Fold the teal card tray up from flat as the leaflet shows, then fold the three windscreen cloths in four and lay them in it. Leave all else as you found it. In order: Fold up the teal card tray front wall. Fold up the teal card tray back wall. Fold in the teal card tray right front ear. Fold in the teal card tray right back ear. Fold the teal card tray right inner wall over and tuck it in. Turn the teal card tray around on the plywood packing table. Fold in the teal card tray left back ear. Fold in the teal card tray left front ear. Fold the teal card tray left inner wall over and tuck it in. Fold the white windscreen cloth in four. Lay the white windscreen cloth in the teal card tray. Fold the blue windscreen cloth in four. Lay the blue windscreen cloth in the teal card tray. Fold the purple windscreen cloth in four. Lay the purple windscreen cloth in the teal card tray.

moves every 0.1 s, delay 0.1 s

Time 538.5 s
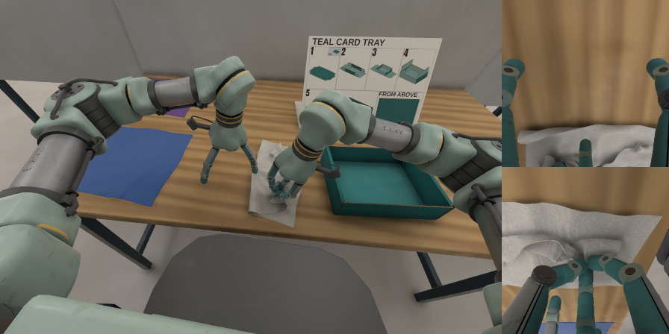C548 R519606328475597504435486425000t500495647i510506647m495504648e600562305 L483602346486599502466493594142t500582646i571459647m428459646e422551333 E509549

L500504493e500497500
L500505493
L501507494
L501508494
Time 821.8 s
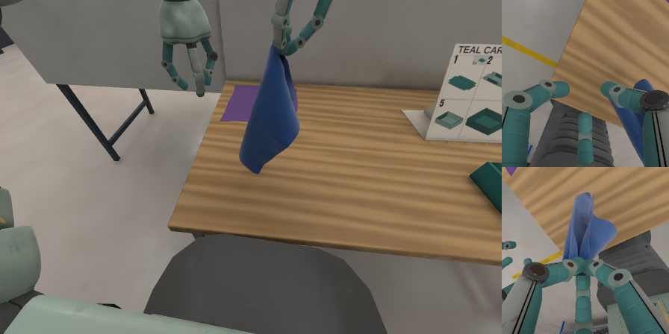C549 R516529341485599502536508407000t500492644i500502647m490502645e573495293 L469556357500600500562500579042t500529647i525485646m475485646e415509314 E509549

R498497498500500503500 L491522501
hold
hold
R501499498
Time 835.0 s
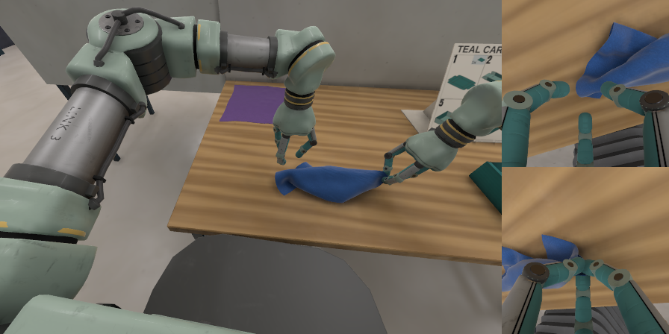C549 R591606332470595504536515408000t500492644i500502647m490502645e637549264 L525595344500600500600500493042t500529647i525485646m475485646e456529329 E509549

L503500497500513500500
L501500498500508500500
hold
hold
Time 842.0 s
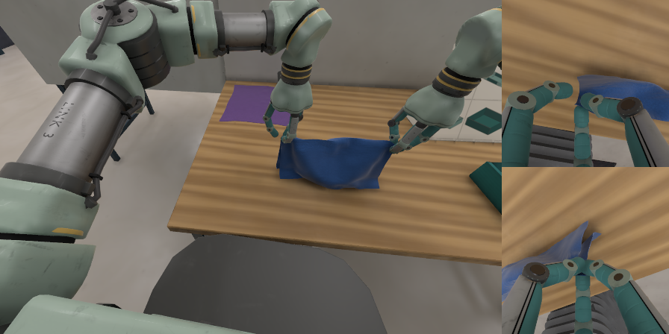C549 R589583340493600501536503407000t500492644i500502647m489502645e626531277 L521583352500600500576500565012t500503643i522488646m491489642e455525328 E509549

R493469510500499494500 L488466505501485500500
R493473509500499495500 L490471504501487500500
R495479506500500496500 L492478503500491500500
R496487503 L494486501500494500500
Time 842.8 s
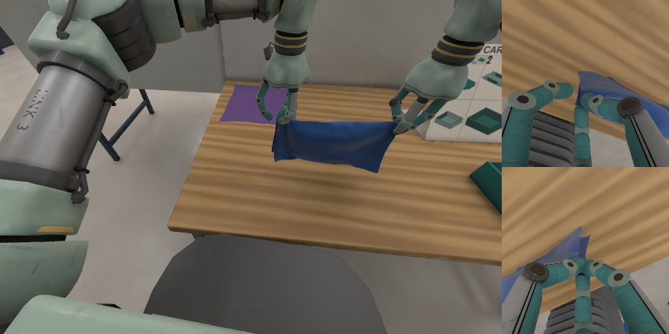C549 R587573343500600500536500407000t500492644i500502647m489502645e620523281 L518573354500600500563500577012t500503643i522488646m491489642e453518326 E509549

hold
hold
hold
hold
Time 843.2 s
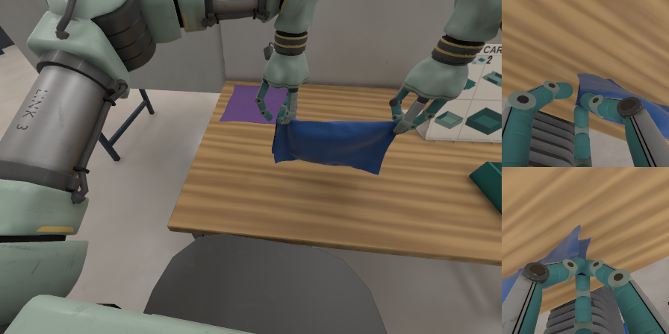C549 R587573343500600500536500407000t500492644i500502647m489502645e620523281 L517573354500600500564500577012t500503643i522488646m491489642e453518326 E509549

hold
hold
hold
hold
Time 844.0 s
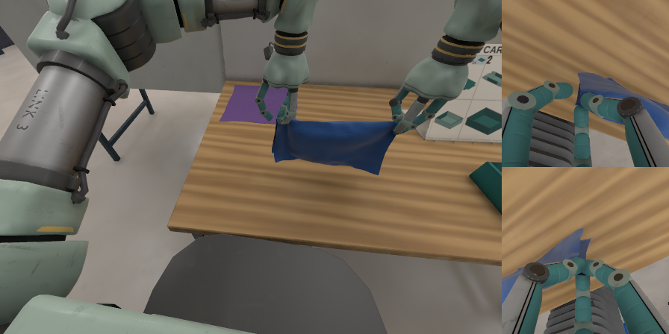C549 R587573343500600500536500407000t500492644i500502647m489502645e620523281 L518573354500600500564500577012t500503643i522488646m491489642e453518326 E509549

hold
hold
hold
hold
hold
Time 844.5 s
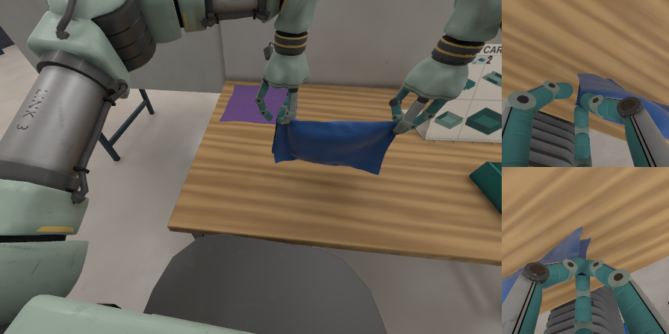C549 R587573343500600500536500407000t500492644i500502647m489502645e620523281 L518573354500600500564500577012t500503643i522488646m491489642e453518326 E509549

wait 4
R496498502 L496498502
R493498505 L492498505
R486497511 L485498512
R480497517 L479497517
R476497521 L474497522
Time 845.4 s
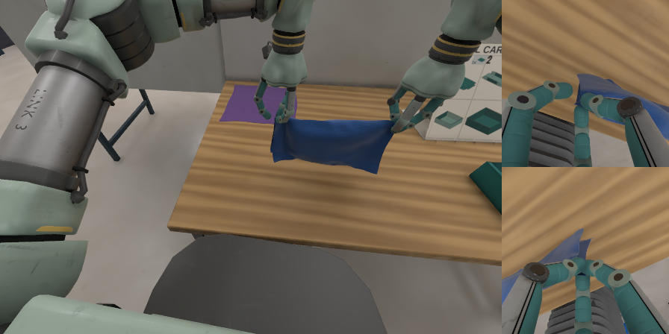C549 R585573345500600500536500407000t500492644i500502647m489502645e617523284 L515573356500600500564500577012t500503643i522488646m491489642e451518326 E509549

R474497523 L471497523
R473497522 L470498523
R473497521 L471498522
R474498520 L472498520
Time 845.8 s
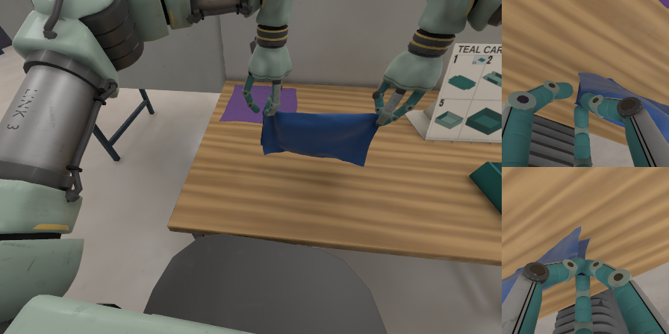C549 R578573352500600500536500407000t500492644i500502647m489502645e610522291 L507572363500600500564500577012t500503643i522488646m491489642e447518326 E509549

R474498519 L472498519
R474499519 L473498518
R474499518 L472499517
R473500518 L472500517
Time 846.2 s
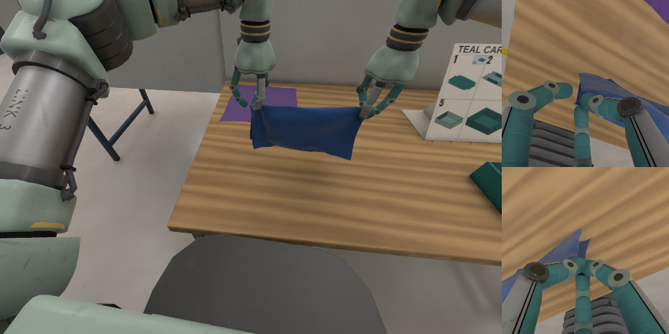C549 R570572358500600500536500407000t500492644i500502647m489502645e602522297 L499572369500600500564500577012t500503643i522488646m491489642e443519326 E509549

R472501517 L471501516
R472502517501499500500 L472502515
R474503515 L473504514
R478504512 L478504511
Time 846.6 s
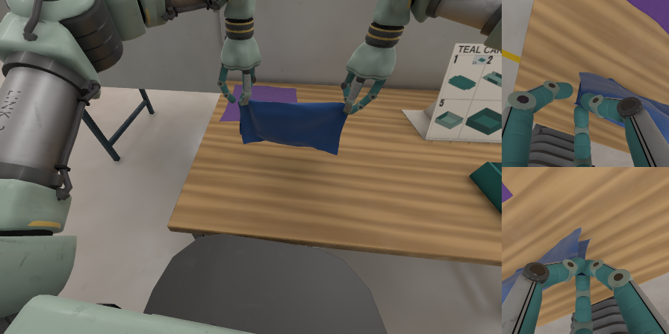C549 R562573364500600500537500407000t500492644i500502647m489502645e594522302 L491573374500600500564500577012t500503643i522488646m491489642e439519326 E509549

R483505509 L483505508501499500500
R489506504501500500500 L489507503
R493508500502500500500 L494509499502499500500
R497512495503500500500 L497513495503500500500
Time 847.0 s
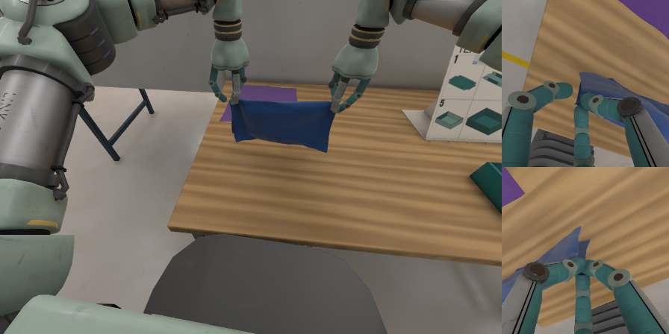C549 R557575367500600501537501407000t500492644i500502647m489502645e591523304 L486575377500600500563500578012t500503643i522488646m491489642e437521326 E509549

R498516492504500500500 L498516492504500499500
R499518489504500499500 L498517489504500499500
R498518488505500499500 L498517487505500499500
R498516484506500499500 L498516484506500499500
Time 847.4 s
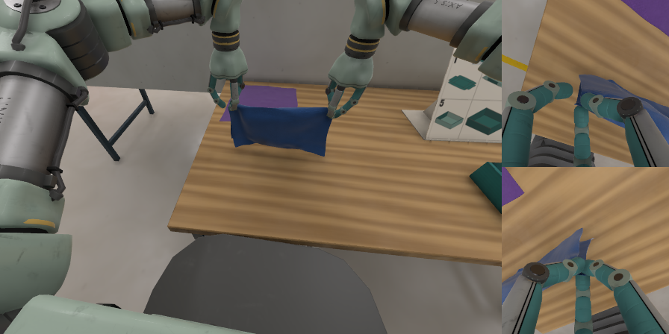C549 R556580365500600504537504407000t500492644i500502647m489502645e595527303 L486580375500600504563497578012t500503643i522488646m491489642e431524326 E509549

R497515480507500499500 L497515480507500499500
R497513476507500499500 L497514476507500499500
R496513473507500499500 L497513473507500498500
R496513472507500499500 L496513472507500498500
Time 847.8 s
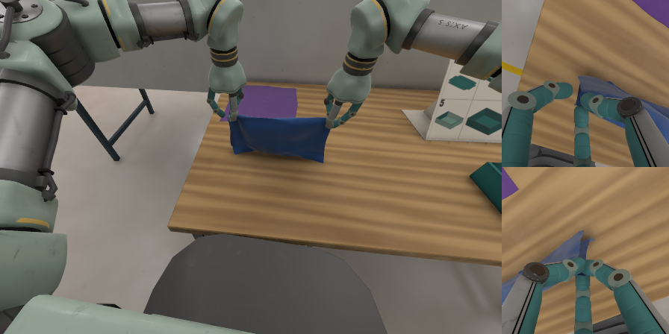C549 R556585360502599511537510408000t500492644i500502647m489502645e602530300 L485585370501599511563491577012t500503643i522488646m491489642e424526325 E509549

R496513472507500499500 L496513472507500498500
R496513473507500499500 L496513473507500499500
R496513473507500499500 L496513474507500499500
R497514474507500499500 L496514474507500499500
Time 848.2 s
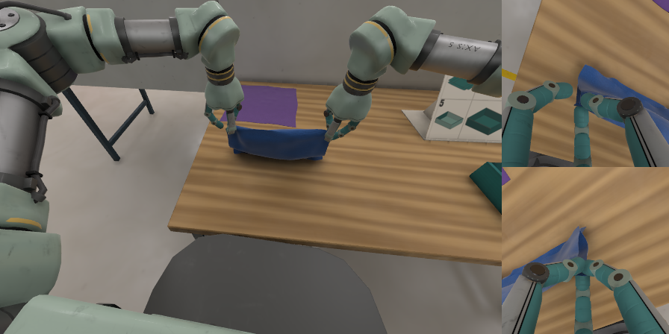C549 R555589352503598519537516409000t500492644i500502647m489502645e608533297 L484589363503598518563484576012t500503643i522488646m491489642e417528324 E509549

R497515475507500499500 L496514474507500499500
R497516476507500499500 L497515475506500499500
R496516476506500499500 L497516476506500499500
R497517476505500500500 L497517477505500499500
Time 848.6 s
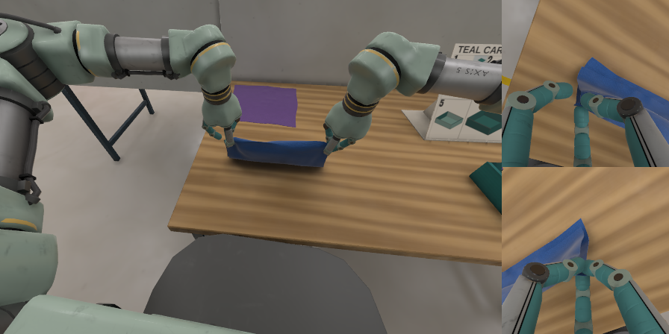C549 R554594345504597526537523410000t500492644i500502647m489502645e612536294 L483594356504597525562478575012t500503643i522488646m491489642e412531323 E509549

R496517477505499500500 L497517478505500499500
R497518478504500500500 L496518478504500499500
R497519479504500499500 L497519478504500500500
R497520479504500499500 L497519479504500500500
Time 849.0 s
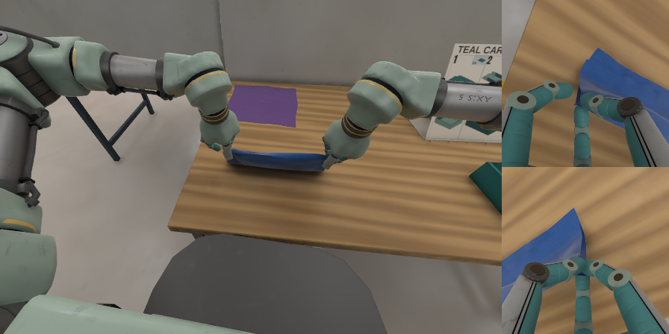C549 R553599339504595531538527411000t500492644i500502647m489502645e615539293 L482599349504595530562474574012t500503643i522488646m491489642e410534323 E509549

R497521480504500499500 L497520480504500500500
R497521481504500499500 L497521481504500499500
R498521482503500500500 L497522482
R498521484503500500500 L498522484503500499500
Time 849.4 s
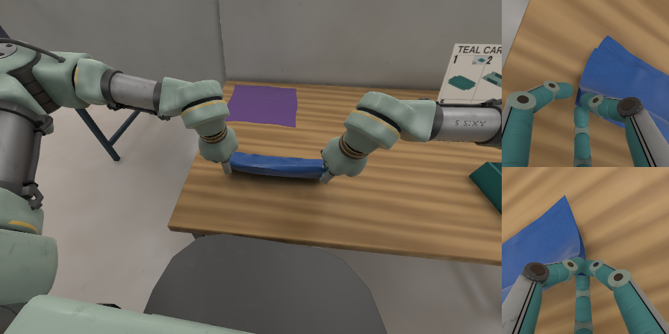C549 R552606334505594535538530413000t500492644i500502647m489502645e616543293 L481606344505594534562470573012t500503643i522488646m491489642e409538323 E509549

R498521486 L498521486
R498518489 L499517489502500500500
R499513492 L499513492
R499507495501500500500 L499507495
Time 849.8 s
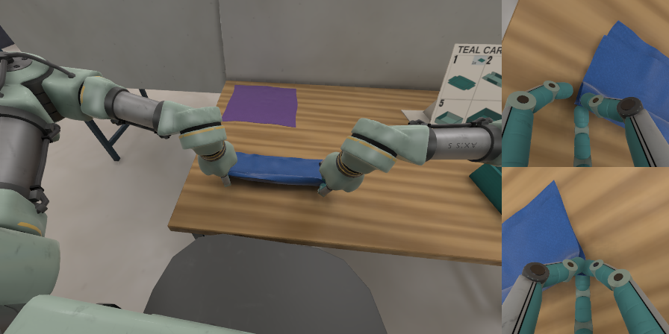C549 R552612332505593537537532413000t500492644i500502647m489502645e617547294 L482612343506593536563468571012t500503643i522488646m491489642e411541328 E509549

hold
hold
hold
L500499499
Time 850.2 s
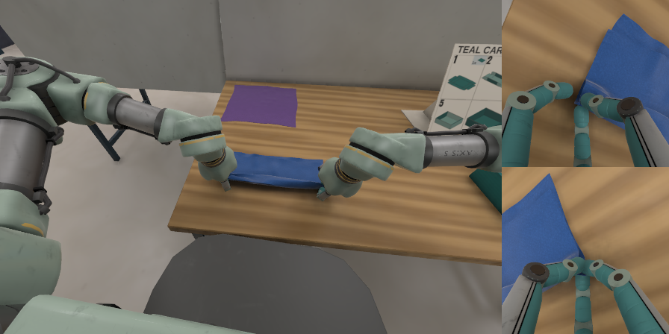C549 R552614329505593537538533414000t500492644i500502647m489502645e616548293 L481613339505593537562468572012t500503643i522488646m491489642e410542324 E509549

R500499499
hold
hold
hold
R501499499 L501499499
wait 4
R500500498t500512493i480487483m521492487 L500499499501500500500t500524504i498501500m487500505
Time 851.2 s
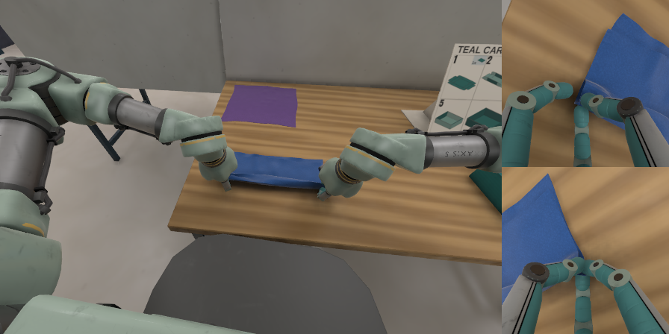C549 R553613331505593537537533413000t500492644i500502647m489502645e617548294 L482613343506593537563468571012t500503643i522488646m491489642e411542329 E509549

R499500498501500499500t500502497i495495492m509498494 L500500498t500528504m485499506
R499501497t500490501i513506499m496506500 L499501497502500500500t500530504m483498506
R499502496502500499500t500486502i520510500m491509501 L499502496502500500500t500507501m495498501
R499501495503500500500t500485503i521511501m489509502 L499502495503500499500i499500500m504501499
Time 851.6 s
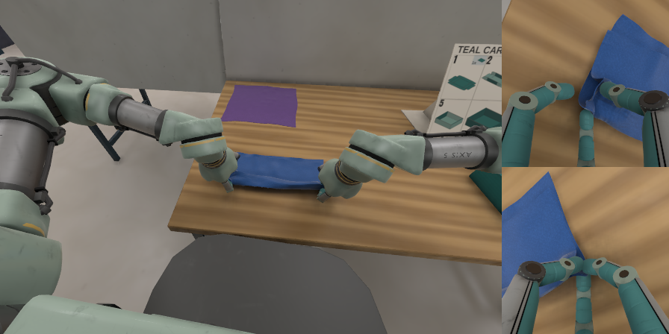C549 R552614331506592538537533413012t500484645i509505645m487507645e616548294 L482614342506592538563467570038t500531647i521489646m476489648e411542329 E509549

R499501495503500500500t500492502i513508502m492506502 L500501495t500487496i491505496m515506494
R499499495t500498501i505503501m497502501 L500499495t500483493i483510491m521511489
R500497495t500501500 L499497495501500500500t500481492i479512488m523512487
R499496495i499499500 L499495496t500489496i488507493m513507493
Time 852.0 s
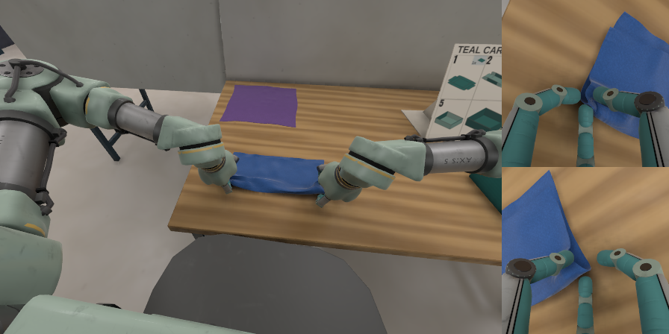C549 R552614330506591540537535414032t500476647i521512647m479512647e617548294 L482614341506592540563465570001t500513641i507497639m495498639e411543329 E509549

R500495496499500500500 L499494496t500499501i498501501m502500501
R499494497 L500494497499500500500t500503503i501498503m499498503
R500494498 L500494497t500512505i513491506m485490507
R500495498499500500500 L500495498i512492505
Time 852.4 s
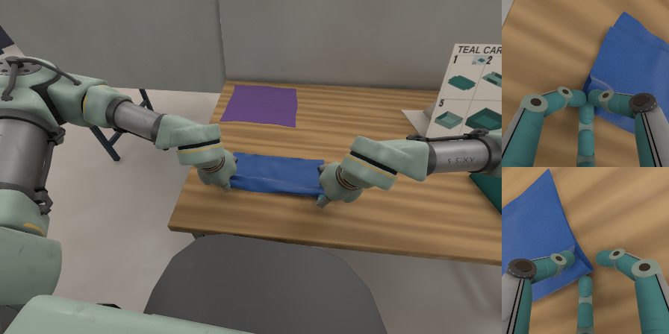C549 R552613329506592539537535414031t500477647i520511647m480512647e617547294 L482613340506592539563466570007t500515644i510495643m492496642e411542329 E509549

R500495499 L500495499499500500500t500508503
R500492500498500500500 L499493499497500501500
R500487501496500500500 L500488500495500501500
R500479503491500501500 L500479502491500502500
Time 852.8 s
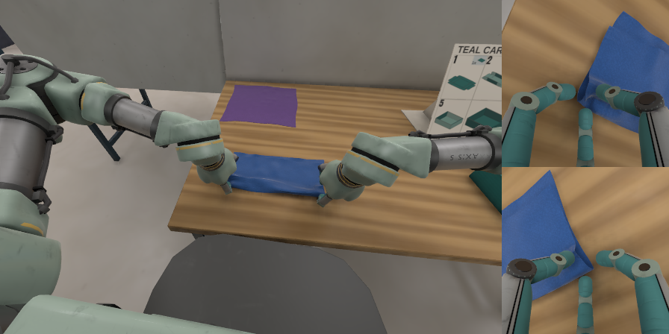C549 R552611329506592538537533413031t500477647i520511647m480512647e617546294 L481611340506593537563468570029t500523647i520489646m481489646e411541328 E509549

R500471504488500502500 L500471504488501502500
R500469504486504503500 L501469506487504503500
R499472502486508504500 L502472508487508503500
R498477501488513504500 L503477511488512503500
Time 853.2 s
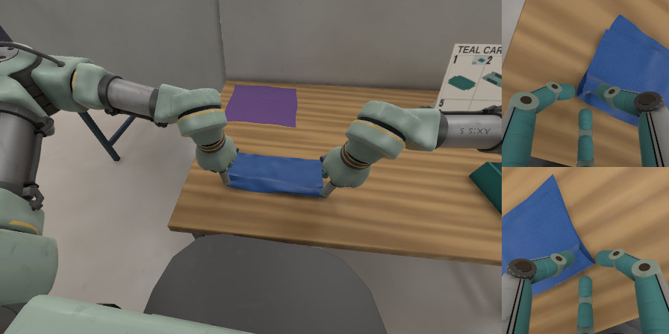C549 R553603330505597525534523409031t500477647i520511647m480512647e616541294 L482603341504597525566478572029t500523647i520489646m480489646e410535327 E509549

R497481500490516504500 L504480514489516503500
R496483499491519504500 L505483517490518503500
R495485498491520504500 L507485520491519503500
R493487497491520504500 L508487523492519504500
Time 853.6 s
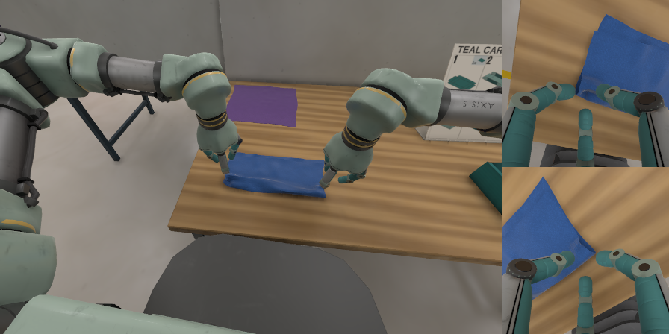C549 R551599327503599515517514403031t500477647i520511647m480512647e614539294 L482599343503599514577489563029t500523647i520489646m480489646e411532323 E509549

R492489496491520504500 L509489526492519504500
R491492495491519504500 L510491528492519504500
R491494494492518503500 L510493529492518503500
R492496494493515503500 L509495525493515502500
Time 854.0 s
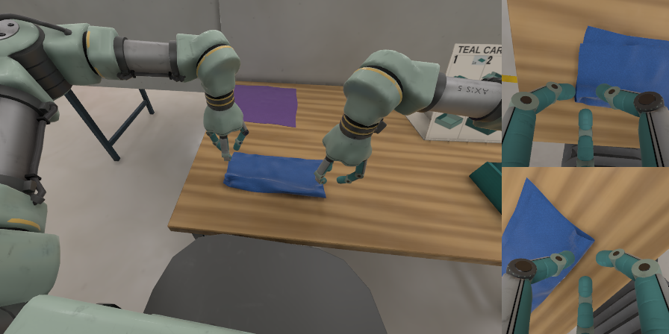C549 R548596326501600505497505400031t500477647i520511647m480512647e612540296 L485596351501600504588497547029t500523647i520489646m480489646e418530325 E509549

R494497495495511502500 L507497519495511502500
R496498496497507501500 L504498511
hold
hold
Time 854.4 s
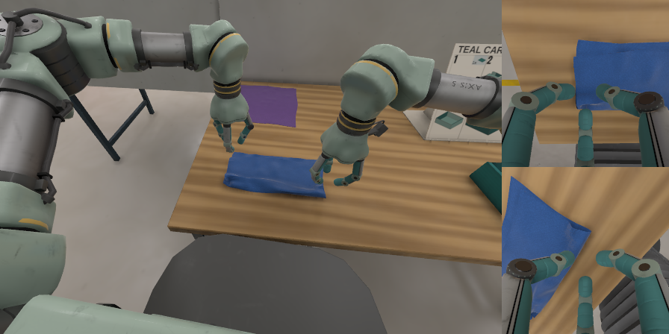C549 R547596325500600500487500401031t500477647i520511647m480512647e611540296 L487596356500600500592500539029t500523647i520489646m480489646e423529326 E509549

hold
hold
R496499499500502500500t500498500i502501500m498501500 L500499501500503500500t500503500i502498500m498498500
R491499499500505500500 L501499503500506500500
R482499499500511500500t500498500 L502499508500511500500t500502500m498499500
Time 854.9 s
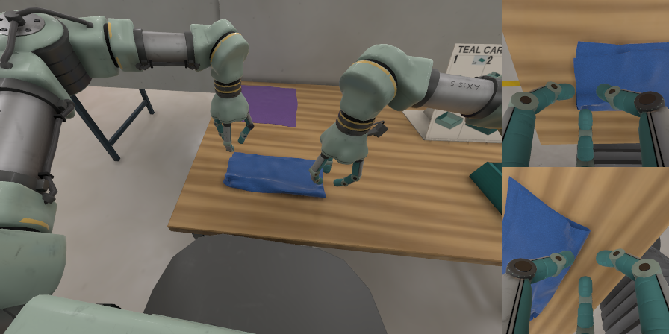C549 R546596325500600500485500401033t500476647i521512647m478512647e610540297 L487596356500600500593501537033t500525647i521488646m479488646e423529326 E509549

R473499499500515500500i501501500 L502499512500515500500
R466500500500519500500 L503499515500519500500
R462501500501522500500 L503500516500522500500
R460502500501523500500 L503500515501523500500
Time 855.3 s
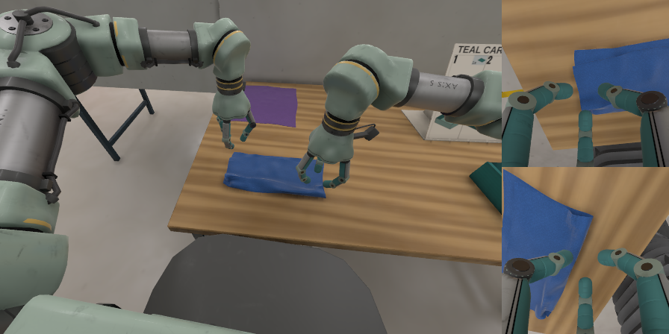C549 R537596325500600500469500405035t500475647i522513647m478513647e603542302 L487596360499600500598501520035t500525647i522487646m478488646e426529327 E509549

R460502500500524500500 L503500513501523500500
R460502501500523501500 L503501511500523500500
R460503502500523501500 L503501508500523500500
R460504503500523500500 L503501506500523500500
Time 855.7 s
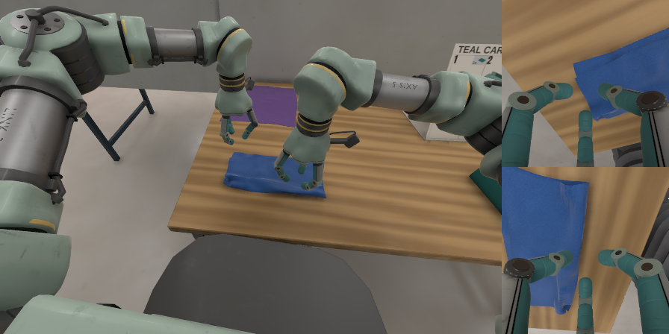C549 R525597325500600500447500415035t500475647i522513647m478513647e593544308 L488596364499600500600501496035t500525647i522487646m478488646e429529327 E509549

R459504503500523500500 L503502503500522500500
R457504504500523500500 L503502501500520500500
R455505504501522500500 L504504499500518499500
R454506505501522500500 L504506498500517499500
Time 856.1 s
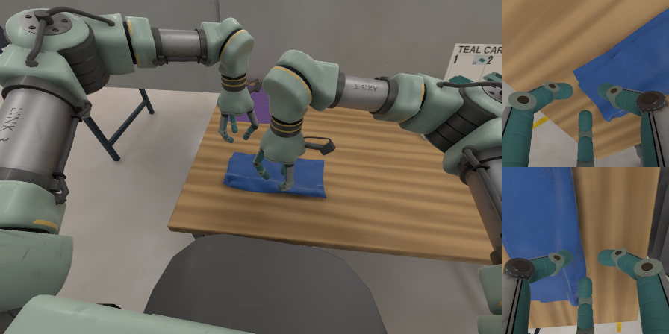C549 R513599327500600500428500431035t500475647i522513647m478513647e581547313 L489597365499600500597500475035t500525647i522487646m478488646e431529328 E509549

R453506505501521500500 L505508498500516500500
R453508505500521501500 L504510497500516500500
R455509505500521501500 L505512497500515500500
R460511504500521501500 L504514497500515500500
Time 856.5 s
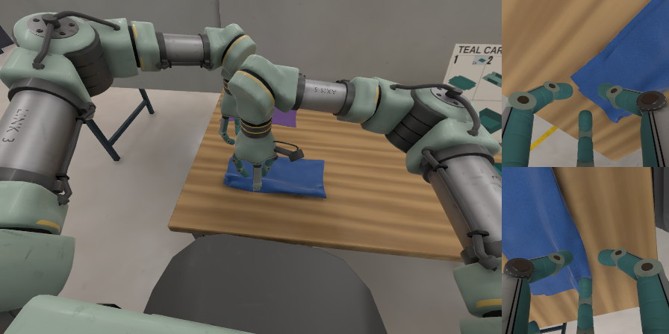C549 R500600327500600500414500449035t500475647i522513647m478513647e568549314 L492599364500600500591500458035t500525647i522487646m478488646e433530328 E509549

R465513504501521500500 L504516496500515500500
R474516503501517500500 L502519495500512500500
R481519503501513500500 L501522494501509500500
R489519503 L500522494
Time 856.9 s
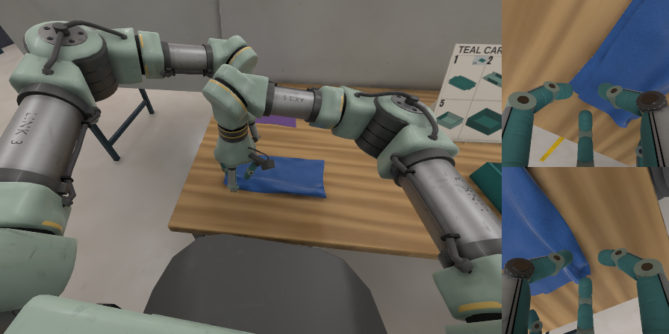C549 R491605329500600500406500467035t500475647i522513647m478513647e559553315 L493605363500600500584500446035t500525647i522487646m478488646e433533329 E509549

R495516503 L500519494
R498510502 L501512495500501500500
hold
hold
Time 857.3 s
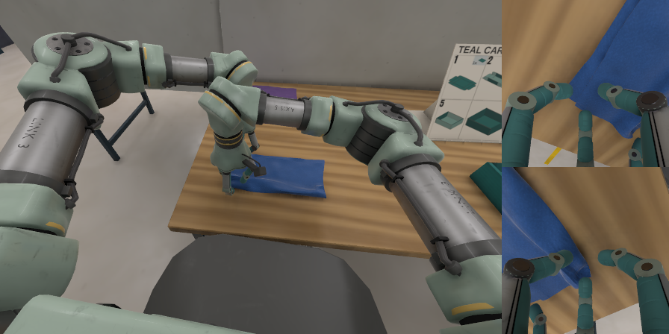C549 R489609330500600500405500470035t500475647i522513647m478513647e557557315 L493610362500600500583500444035t500525647i522487646m478488646e433536329 E509549

R501500499
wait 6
R502499499 L500499499
R502501499
R501503500 L500500499
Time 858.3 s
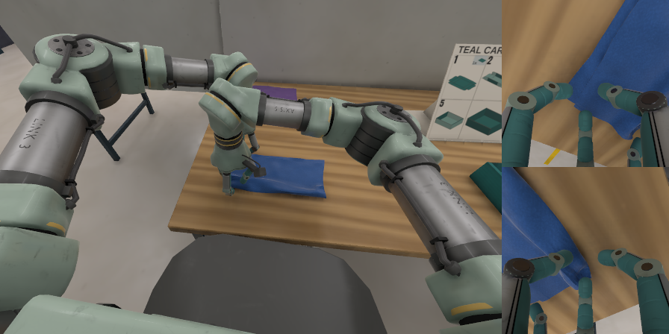C549 R489610330500600501405500470035t500475647i522513647m478513647e558557315 L493610362500600500583500444035t500525647i522487646m478488646e433536329 E509549

R501506500 L500501499
R501508500 L500502499
R501509500 L501503499
R501509500 L501503499
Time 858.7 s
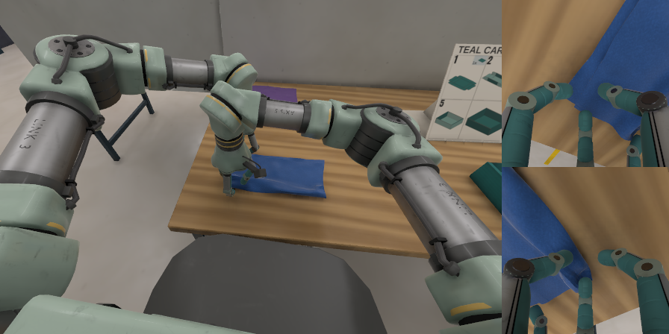C549 R489612330500600500405500469035t500475647i522513647m478513647e558559315 L493611362500600500583500444035t500525647i522487646m478488646e432536329 E509549

R501509500 L501504499
R501510499 L501505499
R501510499 L500506498
R501508499 L500507498
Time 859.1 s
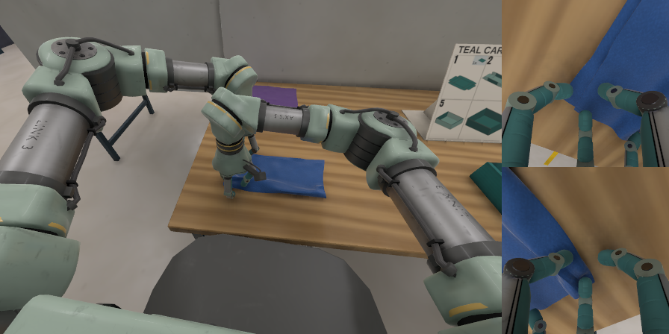C549 R489615331500600501405500469035t500475647i522513647m478513647e558561315 L493613362500600500583500444035t500525647i522487646m478488646e433537330 E509549

R501505499 L500508498
L500507499
L501505500
R501504499 L501502500
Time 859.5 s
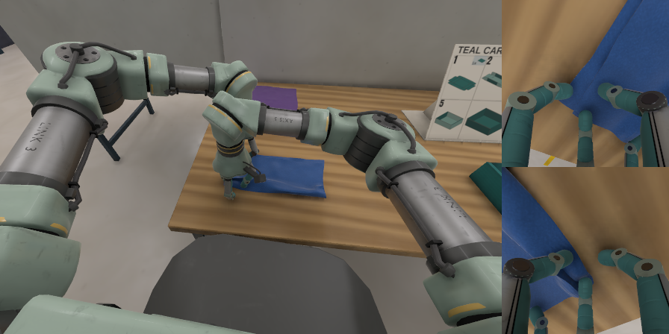C549 R493617334500600501405500470035t500475646i522513647m478513646e561563318 L497617365500600500583500444035t500525647i522487646m478488646e436540333 E509549

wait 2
L501500500
L501500501
L501500503
Rm499500502 L501500504m500499501
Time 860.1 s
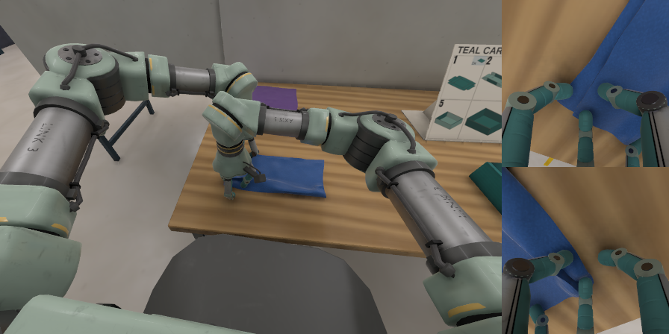C549 R493617334500600501405500470035t500475646i522513647m478513646e561563318 L497617366500600500583500444035t500525647i522487646m478488646e437541334 E509549

L501500506
L502500507
Rt500499501 L502501507
L502501507m501498500
